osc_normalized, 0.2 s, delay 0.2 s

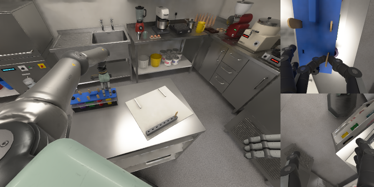R 378 -304 367, 0 0 -100, 0 100 0, 126, tips 0 -75 145, 23 74 147, 0 74 147, -23 74 147. L 594 551 115, -7 -5 -100, 78 62 -8, 1, tips 0 10 145, 23 -78 145, 0 -8 147, -23 -78 145. Base. Head 25 47. Camera 127 35 750, 61 29 -74, 43 -90 0

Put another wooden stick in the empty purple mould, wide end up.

[0.000, 0.000, 0.000, 0.000, 0.000, 0.000, -1.00, 0.000, 0.000, 0.000, 0.000, 0.000, 0.000, 0.000, 0.000, 0.000, 0.000, 0.000, 0.000, 0.000, 0.000, 0.000, 0.000, 0.000, 0.000, 0.79, 0.000, 0.041, 0.000, 0.000, -0.066, -0.037, 0.000, -0.043, 0.000, 0.000, -0.073, -0.037, 0.000, 0.000, 0.000, 0.000, 0.000]
